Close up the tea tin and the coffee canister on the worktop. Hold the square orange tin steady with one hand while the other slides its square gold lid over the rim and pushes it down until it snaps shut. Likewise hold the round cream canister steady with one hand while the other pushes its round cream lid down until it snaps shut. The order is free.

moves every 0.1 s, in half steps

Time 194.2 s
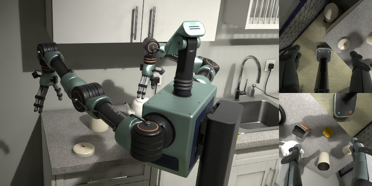C522 R520659648500600500457500410126t500425646i512574647m488574647e594630656 L412659592500600500543500590126t500575645i512426647m488426647e462624534

R504498497 L503498495
R504494497e500498500 L503494495
R504480497e500484500 L504480493e500482500
R502464496e497470501 L504464493e500470500
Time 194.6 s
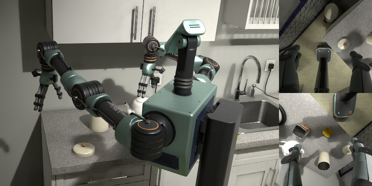C522 R520658648500600500457500410126t500425646i512574647m488574647e594629656 L412657592500600500543500590126t500575645i512426647m488426647e462622534

R502450496e495464502 L505450494e500450500
R503440495e492468503 L505440496e501432498
R505442496e492468503 L505442496e501434498
R504448497e497460501 L503448495e501442498
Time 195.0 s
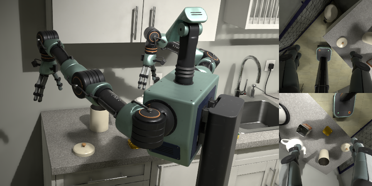C522 R521647648500600500457500410126t500425646i512574647m488574647e593621656 L413646592500600500543500590126t500575645i512426647m488426647e463610534

R501450498e497456501 L503450495e500446500
R502456496e503448499 L502458492e500458500
R502466496e508442497 L504468493e499472502
L504486493
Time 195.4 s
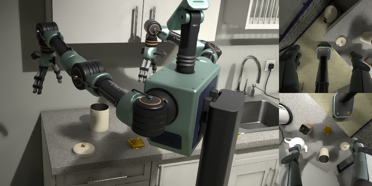C522 R520638648500600500457500410126t500425646i512574647m488574647e593610656 L412637592500600500543500590126t500575645i512426647m488426647e462602534

hold
hold
hold
hold
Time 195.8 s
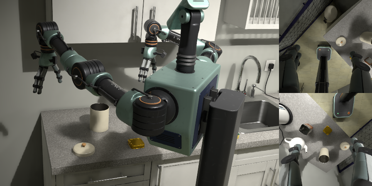C522 R520638648500600500457500410126t500425646i512574647m488574647e594609656 L412638592500600500543500590126t500575645i512426647m488426647e462602534

R491508491497498505500e506480496 L503506495504504497500
R478522486493498510500e506474496 L503514499509510496500
R462538483488496514500 L501524503513516493500
R447548480483496520500e486540506 L499532506515520492500
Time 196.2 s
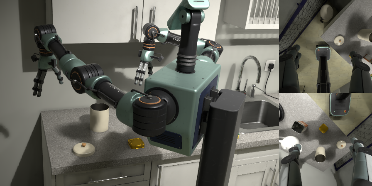C522 R514644645493600494459492409126t500425646i512574647m488574647e595607656 L412641593504600506550493586126t500575645i512426647m488426647e461606533

R436560476478496525500e489542503 L498540508521524490500
R432564474476496528500e488544501 L499546511523526490500
R436562471476498528500e496542500 L500544509525526490500
R439560471475498530500e497548496 L502544505527528491500
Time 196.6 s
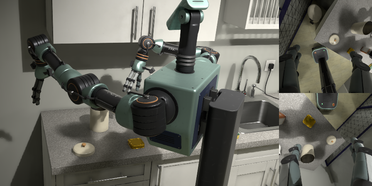C522 R502655641478595479464472411126t500425646i512574647m488574647e593616656 L412649596512598518562479576126t500575645i512426647m488426647e459615531

R444556473475500530500 L503544504529528492500
R448552478475500530500 L503542504530526495500
R455548483475502530500 L503542504530524495500
R460546486477504531500 L502544501530524498500
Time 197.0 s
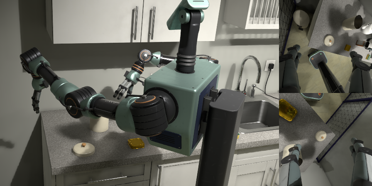C522 R489668636457582461473448419126t500425646i512574647m488574647e593625655 L412659599522591536574460554126t500575645i512426647m488426647e458626528

R464542491477506531500 L503542499532524499500
R466540492479508532500 L504544497531522500500
R471534494479510532500 L505542496533522501500
R476532494482512531500 L505542494534520504500
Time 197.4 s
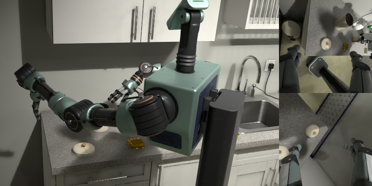C522 R482675635441566453481433429126t500425646i512574647m488574647e596632652 L412667599528582550581452534126t500575645i512426647m488426647e458637523

R479528496484516532500 L505544489534518504500
R483522494484518532500 L508544488535518507500
R488516494486518531500 L507546486535516507500
R489512490488520528500 L508544484536514509500
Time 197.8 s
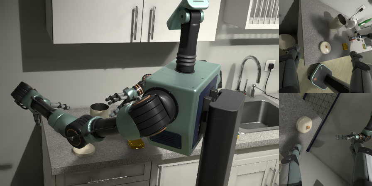C522 R477680635421543456491421440126t500425646i512574647m488574647e600639648 L414678598532568566586450509126t500575645i512426647m488426647e460649517

R492510489490522524500 L508546480535512511500
R497506489489520521500 L512546477537510512500
R499504493492516516500 L512548472536508514500
R503502495495512511500 L513548471535506516500
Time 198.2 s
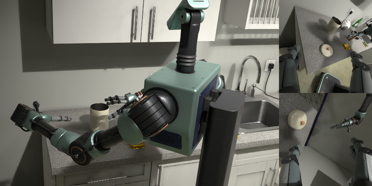C522 R475681634411529464494416446126t500425646i512574647m488574647e603645643 L416687594532553579591459491126t500575645i512426647m488426647e465662509

R502498496497508505500 L513550466536502517500
L515550463536500518500
R502496496 L514552455533496519500
L514554451532494521500
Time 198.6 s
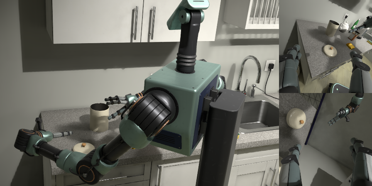C522 R475681634410527466494415447126t500425646i512574647m488574647e604645642 L418696588526539588595472484126t500575645i512426647m488426647e473673499

L517556446531490523500
L519554442528488524500
L520552439525486522500
L516544443519486519500
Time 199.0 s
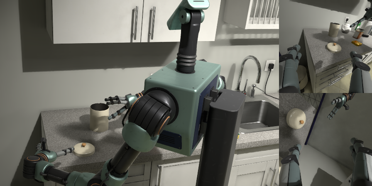C522 R475681633410527466494415447126t500425646i512574647m488574647e604645642 L421707577514524596599491488126t500575645i512426647m488426647e484683487

L513536453514488516500
L509524464510490512500
L507512479
hold
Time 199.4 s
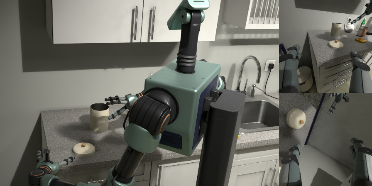C522 R475681633410527466494415447126t500425646i512574647m488574647e604645642 L422713570505517598600500495126t500575645i512426647m488426647e490686480

L501498498
hold
hold
hold
R505496496 L502496496
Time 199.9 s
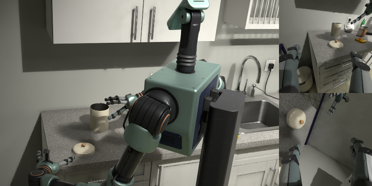C522 R475681633410527466494415447126t500425646i512574647m488574647e604645642 L422713570505517598600500495126t500575645i512426647m488426647e490686480

R505496494
R505496496 L503496495
hold
L502498496
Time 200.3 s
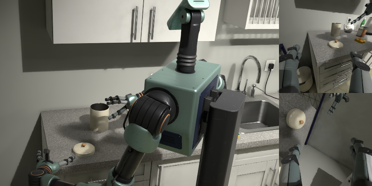C522 R476681633410527466494415447126t500425646i512574647m488574647e604644642 L423712569505518598600500495126t500575645i512426647m488426647e491686479

hold
hold
R499494502497504501500
R493490510487514503500
R485484521473526504500
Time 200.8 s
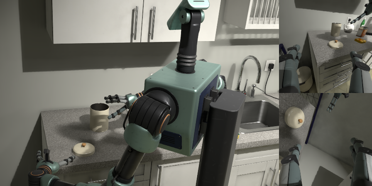C522 R474680635408525470492412453126t500425646i512574647m488574647e605645642 L423712569505517598600500495126t500575645i512426647m488426647e491686480

R480480535460536504500 L501498498
R477478549447546507500
R480482561436554510500
R485488573424562512500
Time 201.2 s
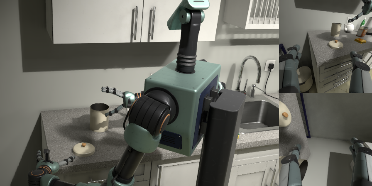C522 R469676647401513495488401495126t500425646i512574647m488574647e604652637 L423712569505518598600500495126t500575645i512426647m488426647e491686480

R493500580414566514500
R504514579407568515500e490556454 Le499500502
R514530573401568517500
R522544563403566518500
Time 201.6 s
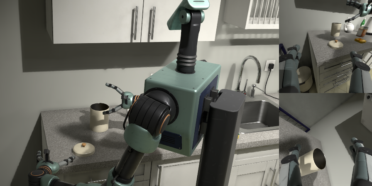C522 R470681664407513534511420559126t500425646i512574647m488574647e603663629 L423712569505517598600500495126t500575645i512426647m488426647e491686480

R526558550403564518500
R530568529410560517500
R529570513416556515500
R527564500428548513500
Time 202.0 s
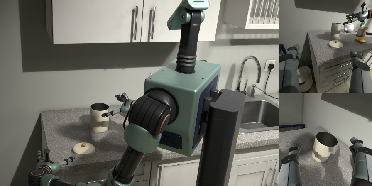C522 R476695670423532555548471583126t500425646i512574647m488574647e598673619 L423712569505517598600500495126t500575645i512426647m488426647e491686480

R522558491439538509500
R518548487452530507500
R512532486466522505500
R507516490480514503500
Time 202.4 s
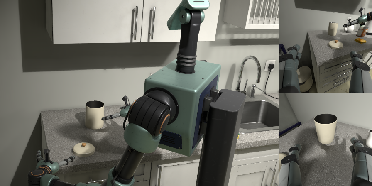C522 R479705668432546557564499577126t500425646i512574647m488574647e595677613 L423712569505517598600500495126t500575645i512426647m488426647e491686480

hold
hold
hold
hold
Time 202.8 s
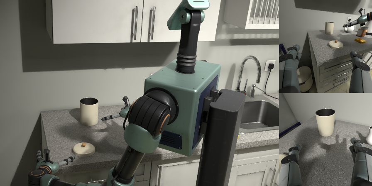C522 R479705668433547557565500576126t500425646i512574647m488574647e595677612 L423712569505517598600500495126t500575645i512426647m488426647e491686480

hold
hold
R501498498
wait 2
R479504519500502500500t500501500i500499500m500499500
R455510540500504500500
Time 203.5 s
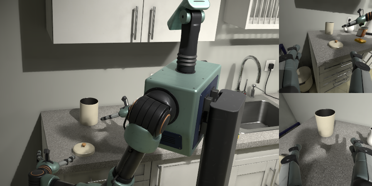C522 R477706671434547558566500575126t500426646i512573647m488573647e593678612 L423712569505517598600500495126t500575645i512426647m488426647e491686480

R430514558500506500500
R418516568500506500500
R414518571500508500500
R416520571500508500500
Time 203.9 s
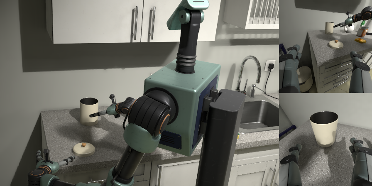C522 R460710685437547561570500572126t500426646i512573647m488573647e571683613 L422712569505518598600500495126t500575645i512426647m488426647e491686480

R427522564
R433524560502504501500
R446528553
R454528546t500504500i500496500m500496500
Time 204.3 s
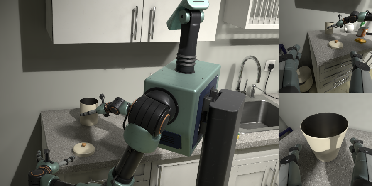C522 R446716698438547563571500570126t500426646i512572647m488572647e551680616 L423712569505518598600500495126t500575645i512426647m488426647e491686480

R464526540t500507503i500495502m500495502
R470522532t500502500i500498500m500498500
R484512519t500507502i500495502m500495502
Rt500517503i500487503m500487503
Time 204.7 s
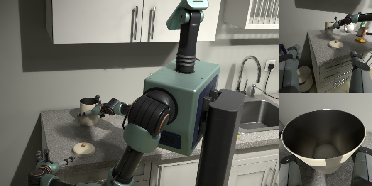C522 R441720704438547563571500570116t500434648i512567648m488567648e540675619 L422713569505518598600499495126t500575645i512426647m488426647e491686479

Rt500500499i500500499m500500499
R504496497t500504500i500496500m500496500
Rt500515501i500488501m500488501
Rt500534500i500474502m500474502
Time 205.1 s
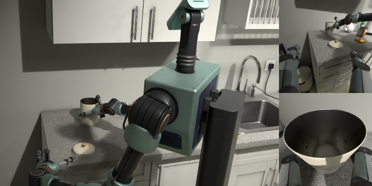C522 R441720703438547563571500570100t500442649i512558649m488560649e540675619 L423712569505517598600500495126t500575645i512426647m488426647e491686479

Rt500532499i500476501m500474501
Rt500532497i500475500m500472500
hold
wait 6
R501466494500498500500
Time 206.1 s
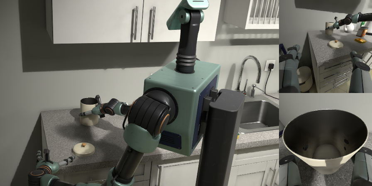C522 R441720703438547563571500570098t500444647i512557649m488559648e540675619 L423712569505517598600500495126t500575645i512426647m488426647e491686479

R498440481500494500500
R492436451500482500500
R487458417500470500500
R483474397500462500500
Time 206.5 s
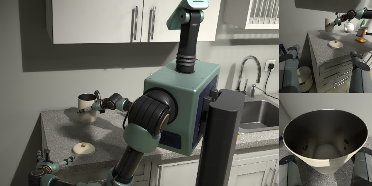C522 R439710692430547553560500580098t500444647i512557649m488559648e546678618 L423712569505517598600500495126t500575645i512426647m488426647e491686480

R481484393499458502500
R480490395499458502500
R480490395499458502500
R480490395500456500500
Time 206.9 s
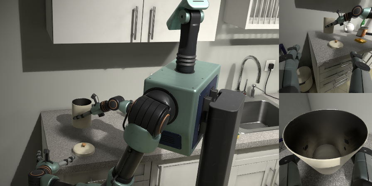C522 R434708670417547531535500594098t500444647i512557649m488559648e552682613 L422712569505517598600500495126t500575645i512426647m488426647e491686480

R480488395500456500500
R481490393500456500500
R480488395499458502500
R479492397499458502500
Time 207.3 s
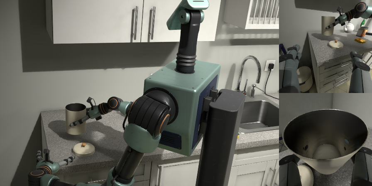C522 R430706649412547506506500600098t500444647i512557649m488559648e552684609 L423712569505517598600500495126t500575645i512426647m488426647e491686480

R480494395499458502500
R484498400500458500500
R487502403500458500500
R488506406500458500500
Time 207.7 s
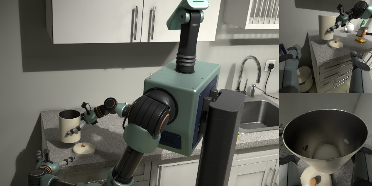C522 R426707628414547480477499597098t500444647i512557649m488559648e548684603 L422712569505517598600500495126t500575645i512426647m488426647e491686480

R490510407498458499500
R490510410497458501500
R491516412499460502500
R494526425500466500500
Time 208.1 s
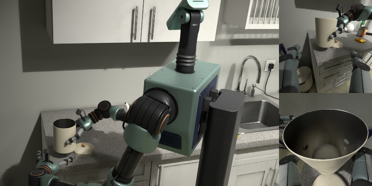C522 R424710612422547459453500589098t500444647i512557649m488559648e542684599 L422712569505517598600500495126t500575645i512426647m488426647e491686480

R498540443500476500500
R501546467500486500500
R506544485
R505524496
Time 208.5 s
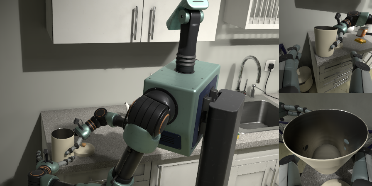C522 R424720603427547450443500582098t500444647i512557649m488559648e538683597 L422712569505517598600499495126t500575645i512426647m488426647e491686480

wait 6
R503498499t500516501i500488501m500486501
Rt500501500i500500501m500500501
Rt500499500i500501500m500501500
Rt500498500i500502500m500502500
Rt500497500i500503500m500503500
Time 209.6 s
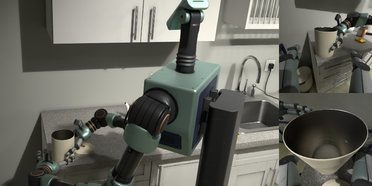C522 R424720603427547450444500583103t500441647i512560648m488562648e538683597 L423712569505517598600500495126t500575645i512426647m488426647e491686480

Rt500490500i500507500m500507500
Rt500490499i500508499m500507499
Ri500504499m500503499
Rt500498499m500500499
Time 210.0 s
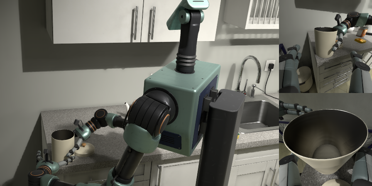C522 R424720603427547450444500583120t500431646i512567648m488569648e538683597 L422712569505517598600500495126t500575645i512426647m488426647e491686480

Ri500501499
R514490507t500495499i500505499m500505499
R536476523
R557464538501498498500i500505500 L504502513t500499500i500501500m500501500
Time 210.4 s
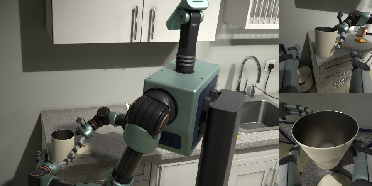C522 R428717606427547450444500583126t500426645i512572647m488573646e541684598 L422713569505517598600499495126t500575645i512426647m488426647e491686480

R573454551505496496500i500502500 L507510535
R564462546512490490500 L506518559
R538478531517484484500 L506522575
R511494514522480480500 L504520579499500502500
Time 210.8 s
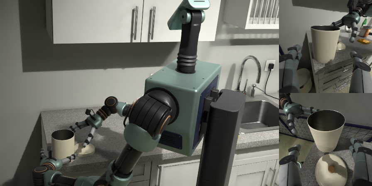C522 R439712614435557450437497578126t500426645i512573647m488573646e548684606 L424716582505517598600500494126t500574646i512427647m488427647e489684488

R501502507525480477500 L504518572
R500502504528478476500 L503514564
R503502504526478475500 L506510559
R506500505525478477500 L507506553t500497501i500502501m500502501
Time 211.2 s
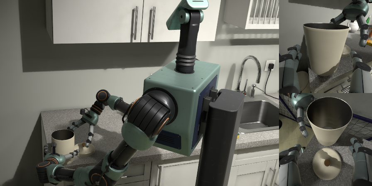C522 R439713616454576454426496567126t500426645i512573647m488573646e538680606 L424720596506517598600500494126t500574646i512427647m488427647e484679499

R507500508525480477500 L506506546t500487504i500510503m500510503
R508502511527480478500 L503504533t500493500i500507500m500507500
R510506512527478478500 L502500514t500492499i500509499m500509499
R515510514527478478500 Lt500495497i500507498m500507498
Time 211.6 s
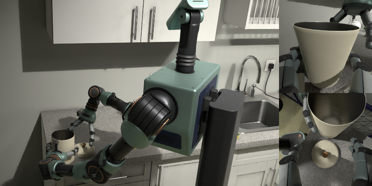C522 R441715619473589463416497554126t500426645i512573647m488573646e529677604 L424721602505517598600500494108t500563646i512438647m488438647e481676504

R521516520527480478500 Lt500494499i500509499m500509499
R523518521525482482500 Lt500494500i500510500m500501500
R521518520519486485500 Lt500502500i500501500m500501500
R514512512512492490500 Lt500488502i500509501m500511501
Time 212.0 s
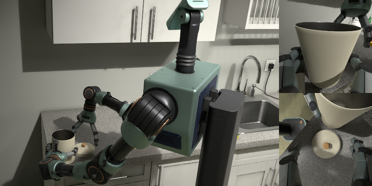C522 R446719623488596475410500544126t500426645i512573647m488573646e524674603 L424721601505518598600500494103t500562646i512442647m488441647e481676504

R509506505 Lt500473501i500520501m500523501
R504500500503498499500 Lt500463499i500528500m500528500
hold
Lt500461497i500530499m500531499
hold
R501498498
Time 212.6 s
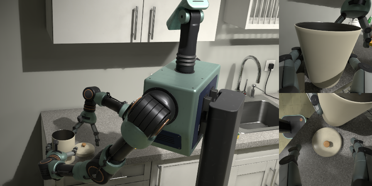C522 R446720624489597477410500543126t500426645i512573647m488573646e524674602 L424721602505518598600500494099t500559646i512444647m488443647e481676504

hold
hold
R501514498
R499532497
R499542497
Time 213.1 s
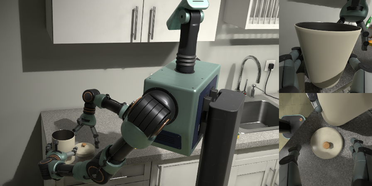C522 R446724624489597477410500543126t500426645i512573647m488573646e524674602 L424721602505518598600500495099t500559646i512444647m488443647e481676504

R498540499t500504500i500496499m500496500
R498538499t500507502i500496501m500495502
R499532497t500503500i500498500m500497500
R501518498t500506502i500496502m500495502
